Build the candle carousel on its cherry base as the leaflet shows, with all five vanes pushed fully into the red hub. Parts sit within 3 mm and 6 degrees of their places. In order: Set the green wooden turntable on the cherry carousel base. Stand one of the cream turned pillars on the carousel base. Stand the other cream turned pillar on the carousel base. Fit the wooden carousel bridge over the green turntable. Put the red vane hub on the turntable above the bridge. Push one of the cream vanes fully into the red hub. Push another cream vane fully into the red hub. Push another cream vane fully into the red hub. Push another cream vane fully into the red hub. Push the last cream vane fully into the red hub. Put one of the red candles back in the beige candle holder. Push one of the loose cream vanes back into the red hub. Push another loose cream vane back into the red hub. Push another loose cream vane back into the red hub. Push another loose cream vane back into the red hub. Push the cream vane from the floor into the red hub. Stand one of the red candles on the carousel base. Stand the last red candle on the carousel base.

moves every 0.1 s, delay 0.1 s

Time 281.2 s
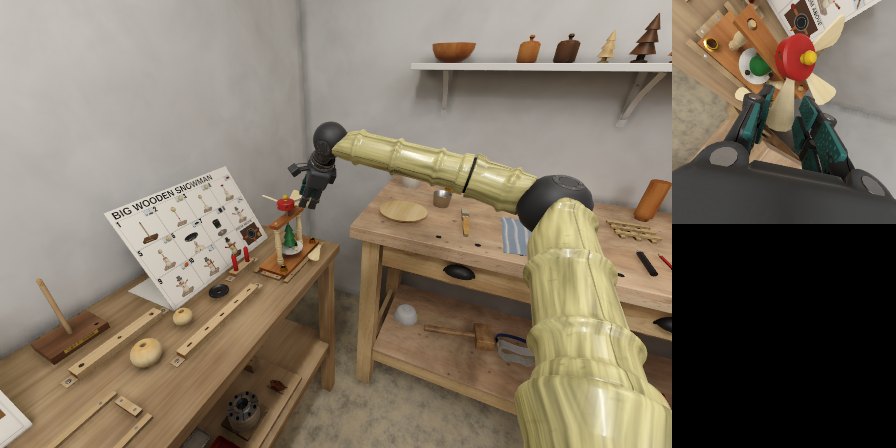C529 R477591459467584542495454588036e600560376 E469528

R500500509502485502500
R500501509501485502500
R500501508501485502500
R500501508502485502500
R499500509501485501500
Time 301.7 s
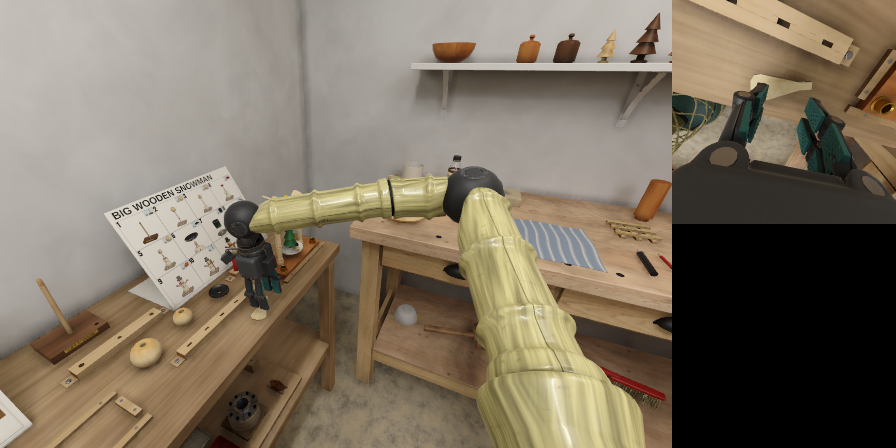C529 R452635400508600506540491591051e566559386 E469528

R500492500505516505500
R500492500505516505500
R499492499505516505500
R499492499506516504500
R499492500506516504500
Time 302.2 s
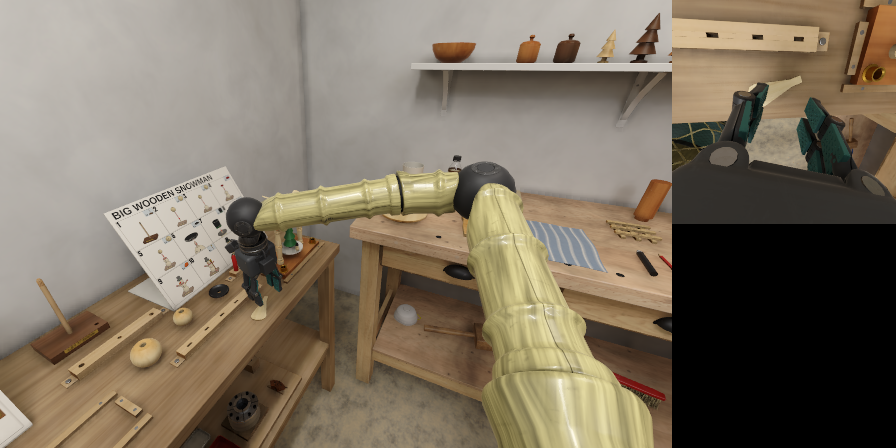C529 R452631400502599515567488573051e570556385 E469528

R498492499505516505500
R498493499505516505500
R499494499505516505500e501498499
R498496498505516505500
R497498497505516504500
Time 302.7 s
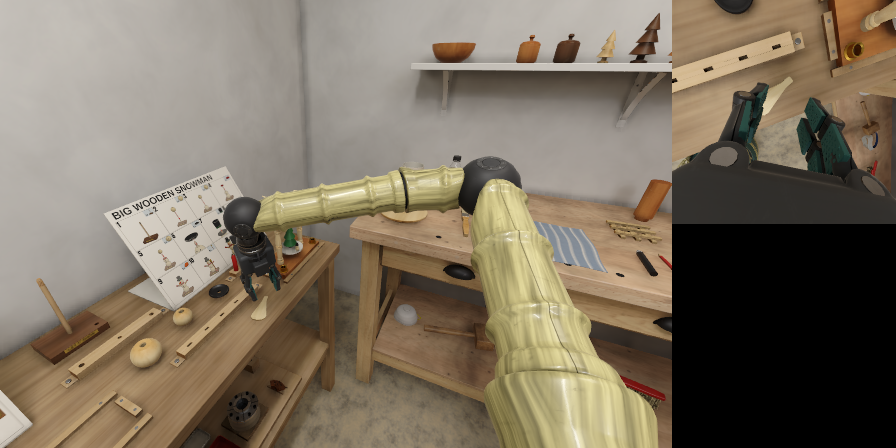C529 R451627400499597524587489548051e571553384 E469528

R497500496505516504500
R496502496506516505500
R496502496506516505500e494502502
R496503495505516504500
R495504495505516504500
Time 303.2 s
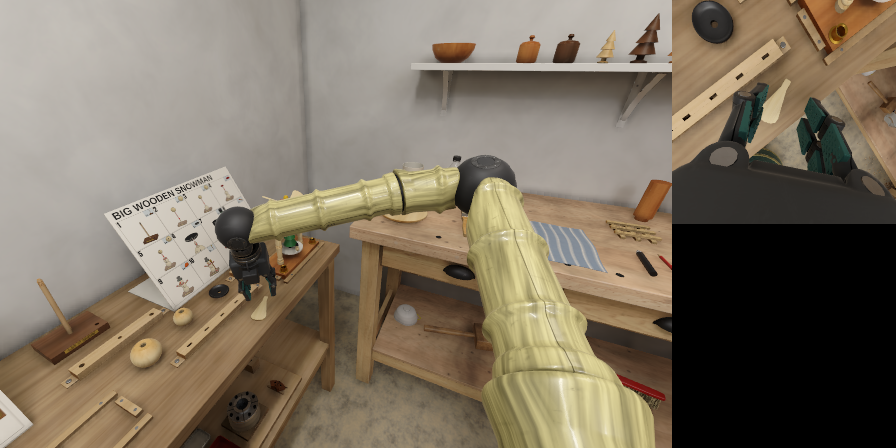C529 R449628398500594534598494517051e569553384 E469528

R496505495505515504500
R497508496504512504500
R498512497503508502500
R499516499
R499515499500501500500
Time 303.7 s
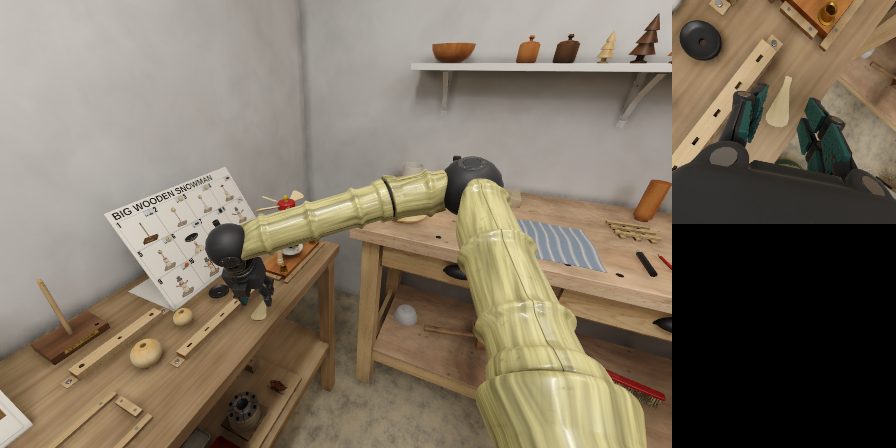C529 R448633396503591541600499495050e564554386 E469528

R500511500
R500506500
hold
hold
hold
R500500499
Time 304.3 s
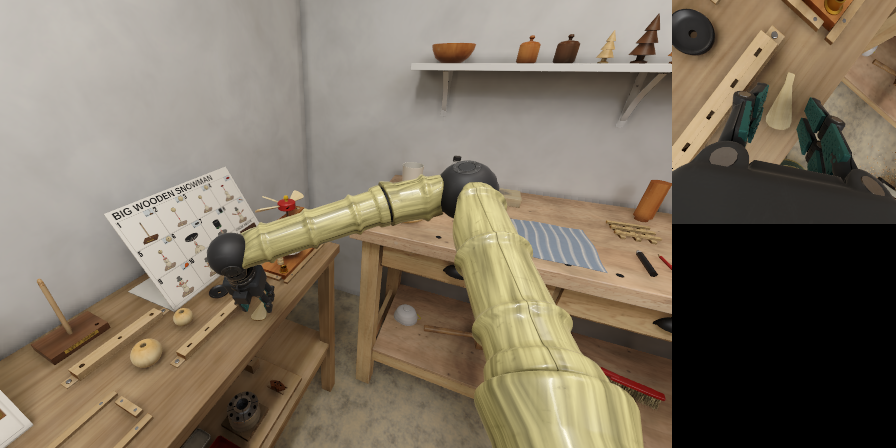C529 R448637396503591541600500494051e563556386 E469528

R500501499
R500503500
R500504500
R500505500
R500506499
R500506499
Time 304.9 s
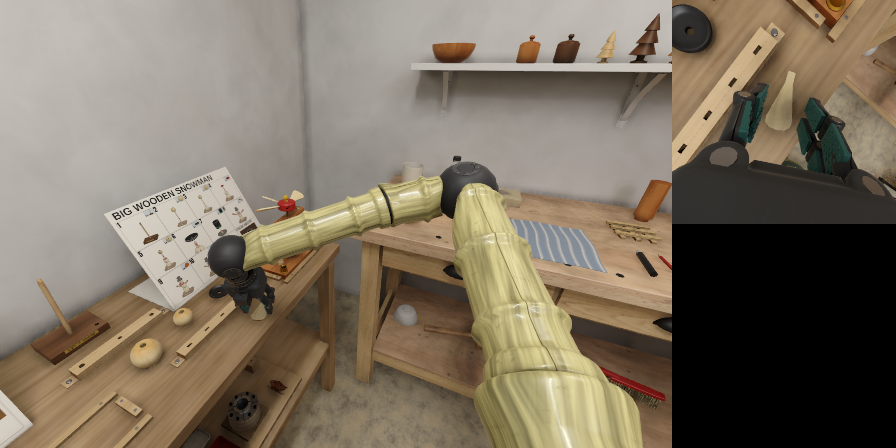C529 R448639396503591541600500495050e563557386 E469528

R500505500
R500505500
R499505499
R499505499
hold
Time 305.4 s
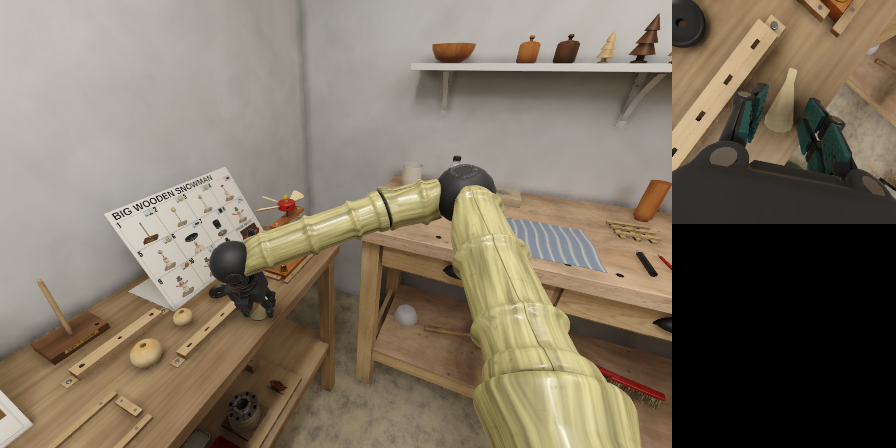C529 R448642396503591541600499494051e562558387 E469528

R500500500
R500500500500500500500
hold
hold
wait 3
R500499500500500500460
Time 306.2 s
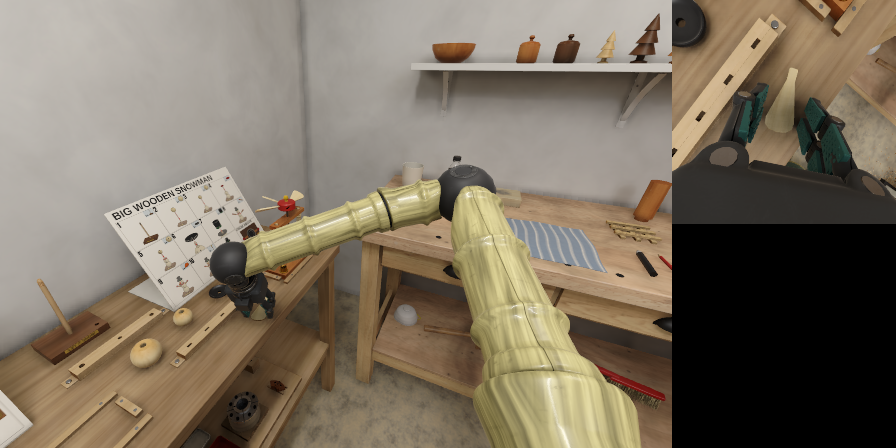C529 R448642396502591541600500494051e562558387 E469528

R500499500500500500460
R500500499500500500460
R500500499500500500461
hold
R499498500
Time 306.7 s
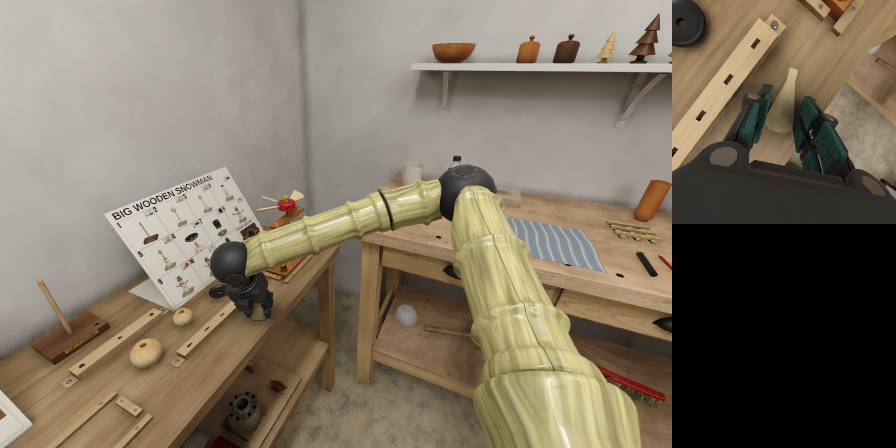C529 R448642396502591541600500494038e563558387 E469528

R499495500
R500490500
R500487499
R500485499
R500485500
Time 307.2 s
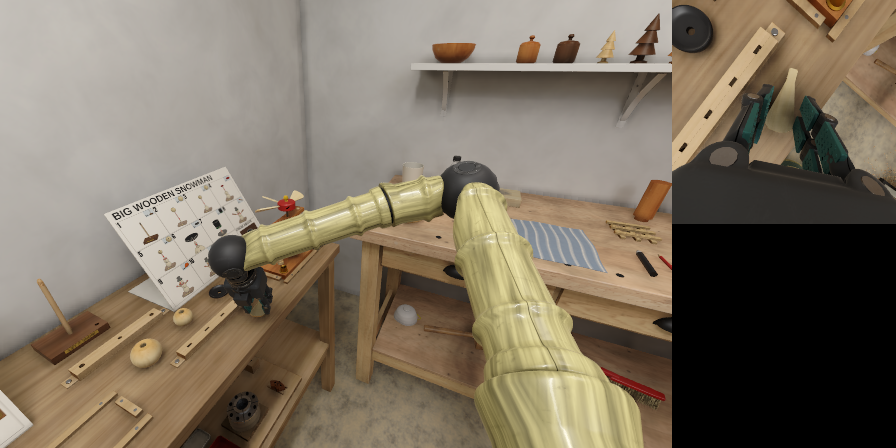C529 R448638396502591541600500495038e563556386 E469528

R500489500
R500494500
hold
hold
hold
R502494503500499498500
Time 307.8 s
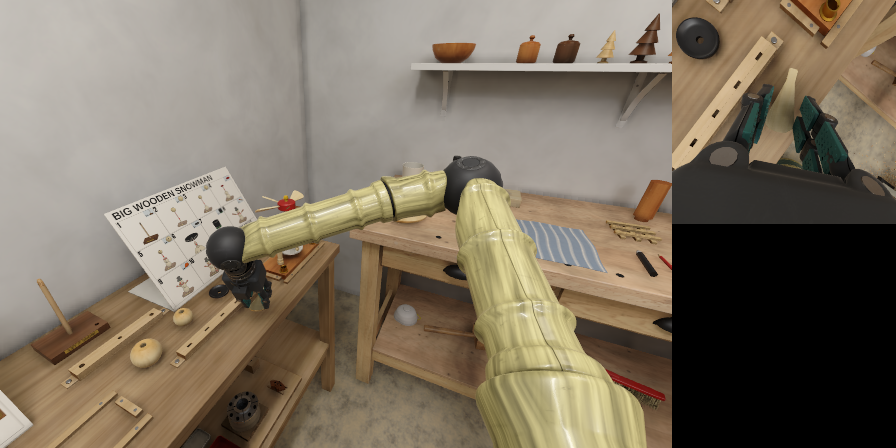C529 R448634396502591541600500494038e564554386 E469528

R505487509500498496500
R510477516499495493500
R515469523498493489500
R518464526498491487500e506485495
R518462528498491487500
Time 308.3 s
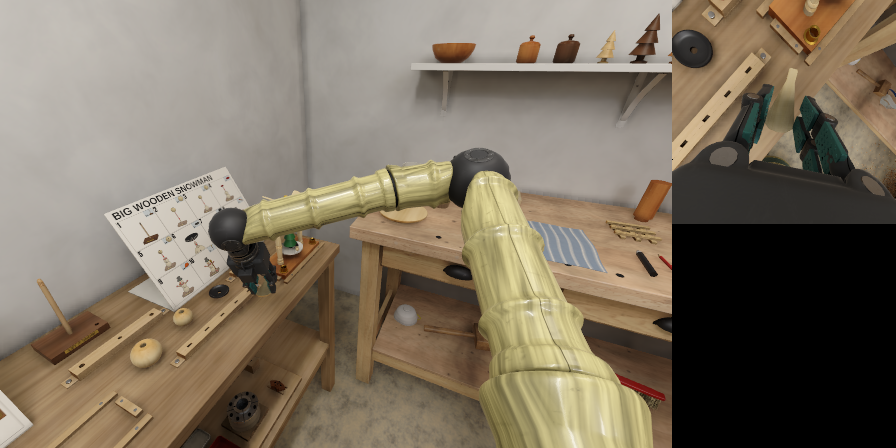C529 R452624403509591540599489502038e566548384 E469528

R518462529498491486500
R516461530498491486500
R513461531499491486500
R512462533499490486500
R510464535498490486500
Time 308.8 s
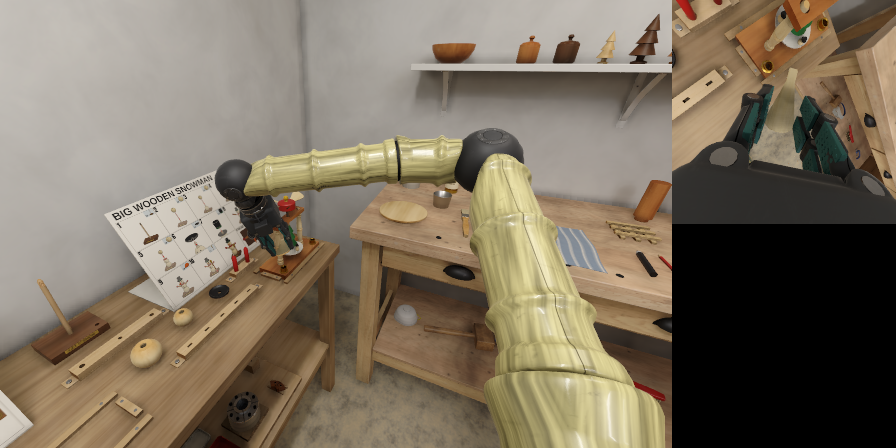C529 R461604420524589539592466521038e566539381 E469528

R507467535499491487500e486488497
R502479528500494491500
R498490520
R498496510501499498500
hold
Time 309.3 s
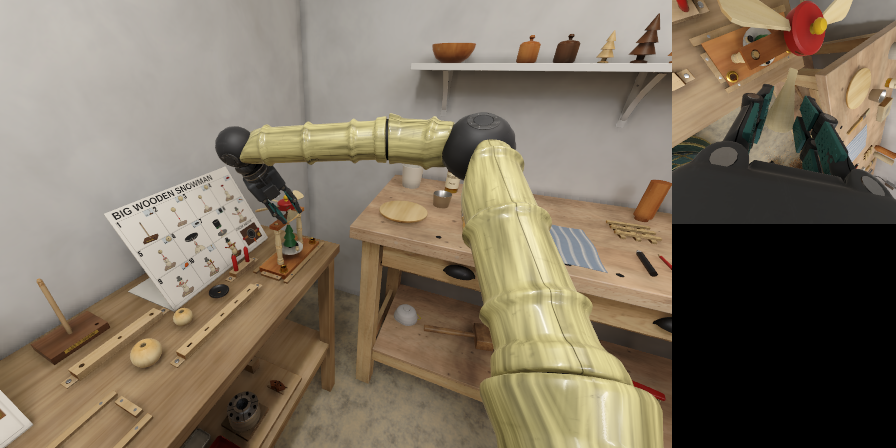C529 R464590436535585540581451533038e560533379 E469528

hold
R499500500
R499501503
R499501505500499500500
R499500505
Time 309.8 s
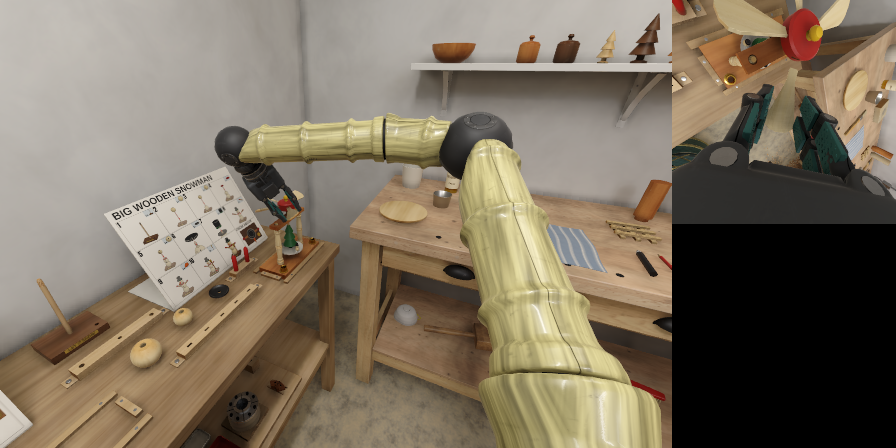C529 R464590437536584541580450533038e559533380 E469528

R498500504501499501500
R498501505
R498501505500499500500
R498501505
R498500504
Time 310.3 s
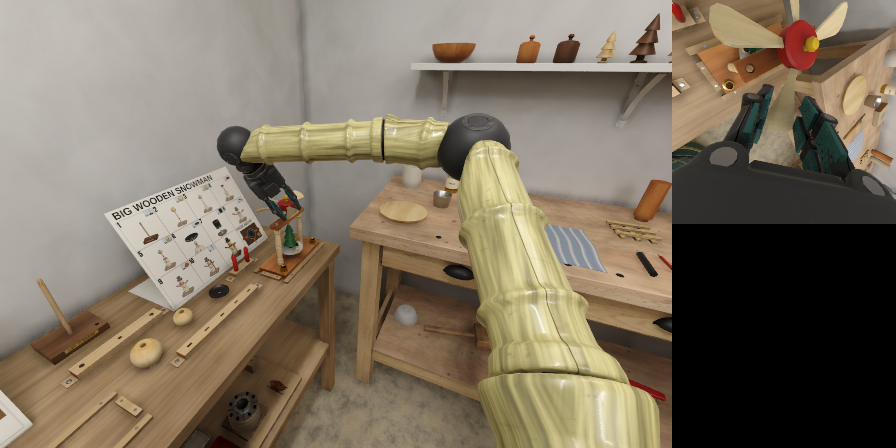C529 R463590440534584542580450535038e559534380 E469528

R498500504
R498501505
R498501505
R498501505
R498500505
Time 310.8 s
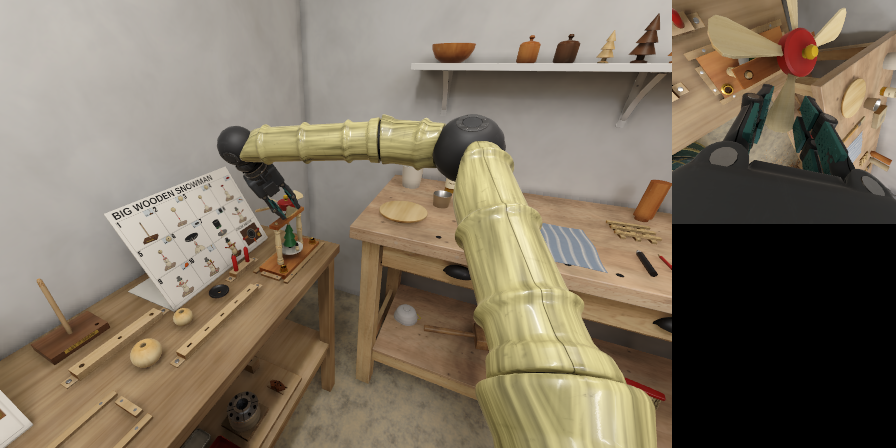C529 R462591443534584542580450535038e557534380 E469528

R498499504
R499499501
R501499497
hold
hold
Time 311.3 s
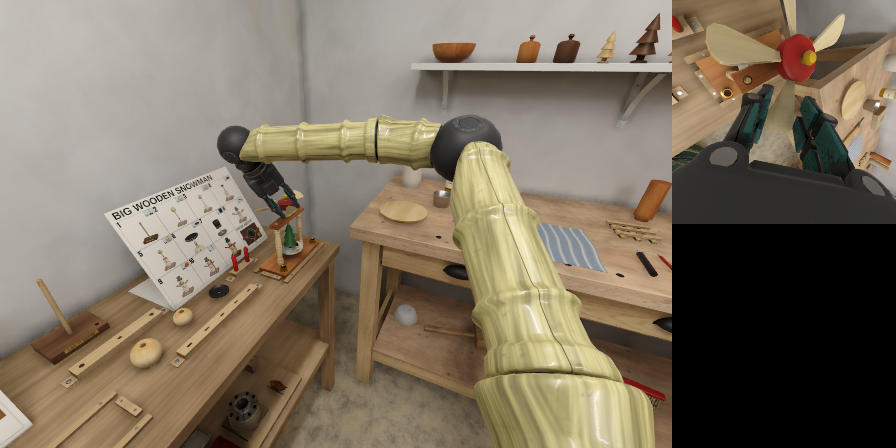C529 R462591444534584542579450535038e556534380 E469528

hold
R499500499501500501500
R499501498503501501500
R499503498505501502500
R499503498505501502500
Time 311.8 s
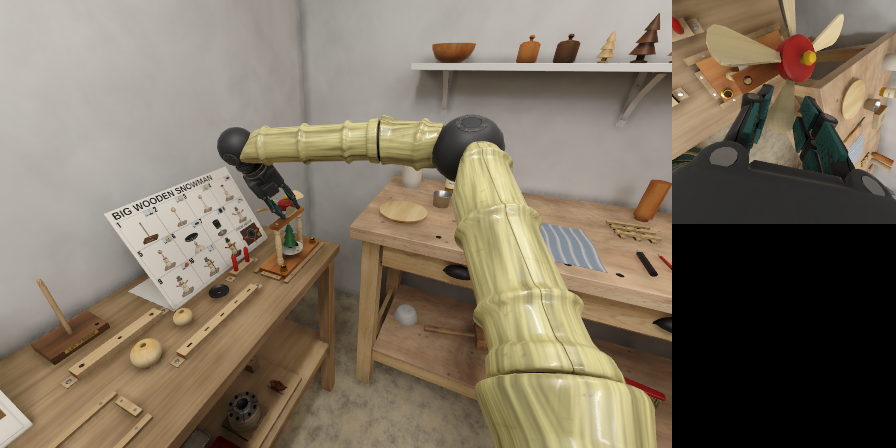C529 R462591444533583544580450533038e557534380 E469528

R500503498504501502500
R499502498503500501518
R499501499
hold
hold
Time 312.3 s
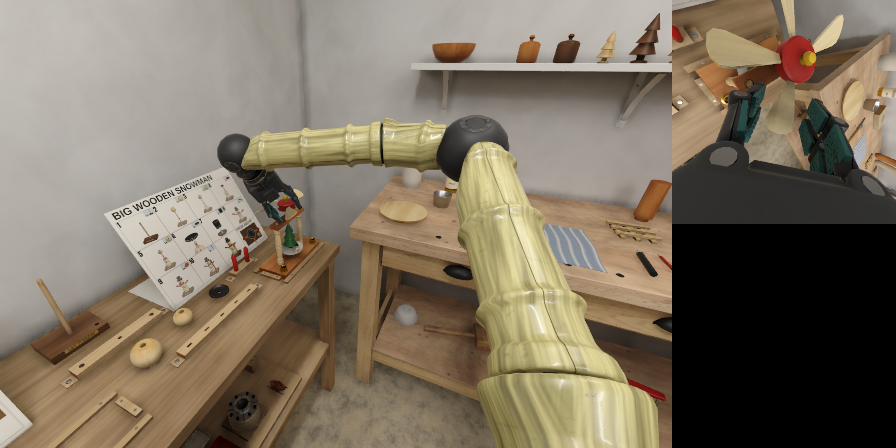C529 R462592443532581549582450529056e559534380 E469528

R500499499
R497494496
R496487491
R501484482
R509485474500500501500e518495496
R522490468499499502500e533499494
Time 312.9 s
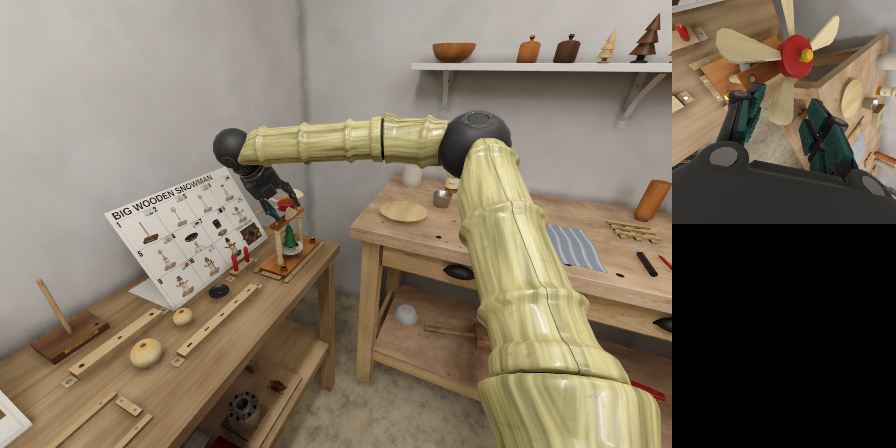C529 R461588439532581549582450529056e560532379 E469528

R533498464498498502500e544501492
R537501462498497501500e547505491
R536503463498497501500e546506490
R534510468498497502500
R532516473499498502500
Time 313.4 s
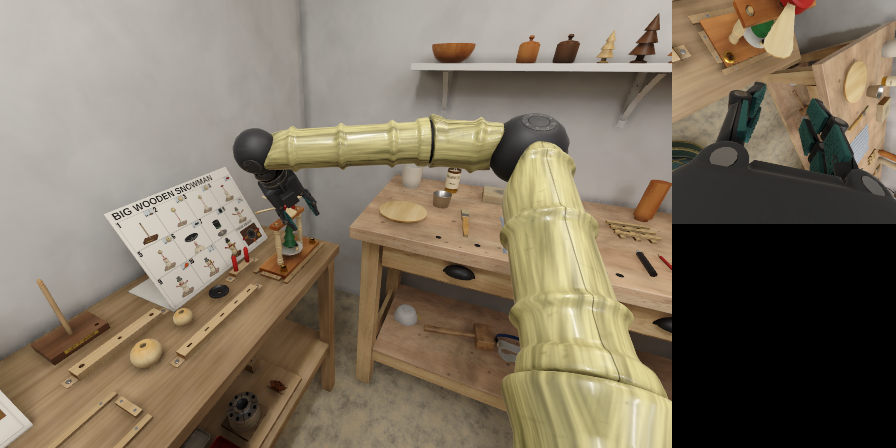C529 R477587420527583549582454534056e582533375 E469528

R530524478500498502500
R527530484500497503500
R525538489500497503500
R523543494501497504500
R520547497502496504500e530532493
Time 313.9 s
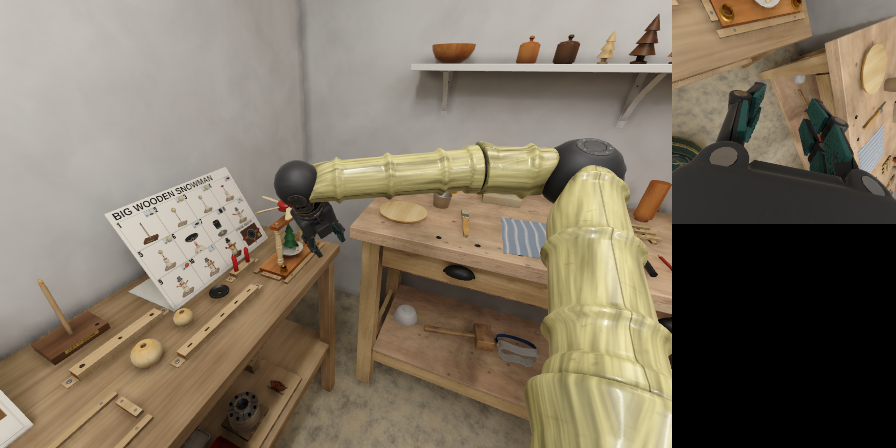C529 R494601410519584551582458538056e603543370 E469528

R520550498502496504500e529533492
R519550499502497505500e527532491
R519549499502497505500
R517549499503496504500
R516550498503496504500
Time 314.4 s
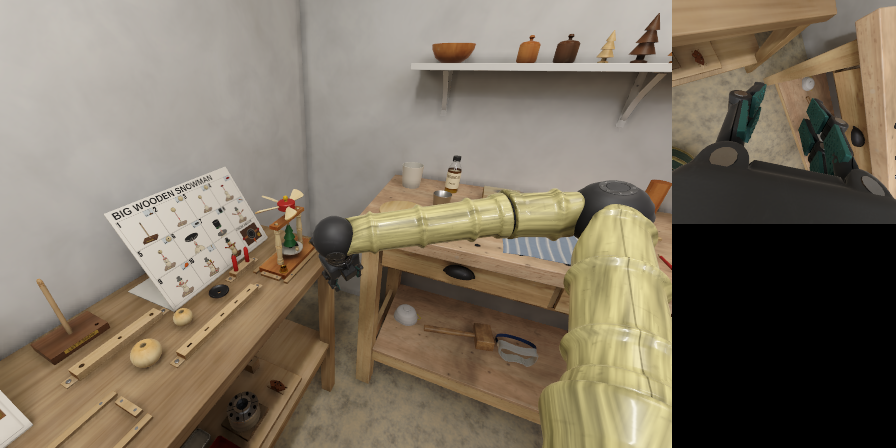C529 R505628409509583555583463542056e618560365 E469528

R513551498503496505500
R511551498503496505500
R509552499502496505500
R507552498502496505500
R505553498503496505500e504520498
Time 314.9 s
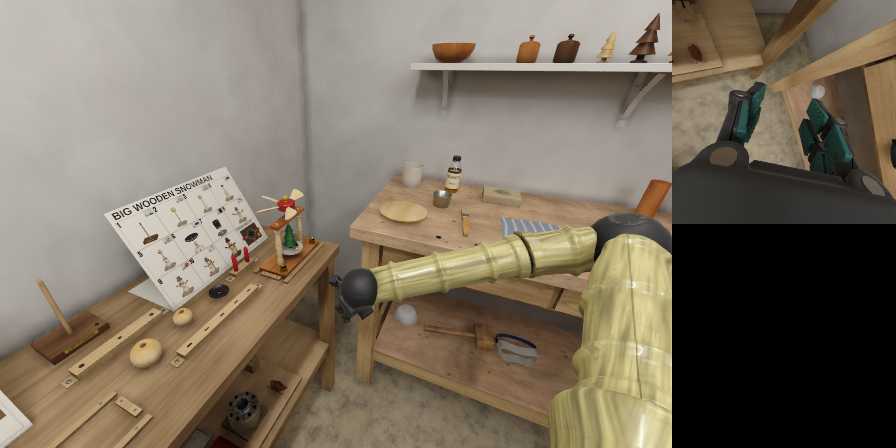C529 R512657408498580559583468546056e627572361 E469528

R503553498503496505500e500520501
R502553498503496504500e497518504
R502553498503496504500
R502554497502496505500
R503553498502496505500
